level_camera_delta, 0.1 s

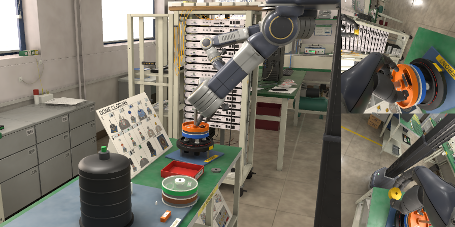R 274 324 1763, 0 100 0, 71 0 -70, 24, tips 15 25 124, 23 64 125, 6 64 126, -10 43 56, -22 42 51. L 143 438 1564, -40 87 29, -61 -1 -79, 34, tips 15 -13 125, 15 -80 126, 6 -44 74, -10 -40 65, -22 -39 59. Base. Camera 611, 0 25 97, 100 0 0

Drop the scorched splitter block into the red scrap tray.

R500500500500500500485t501517496i499490497m500493497r500500500l500500500 L499514506501500500496t500499500i500502500m500500501r499500501l500500500 B500500500
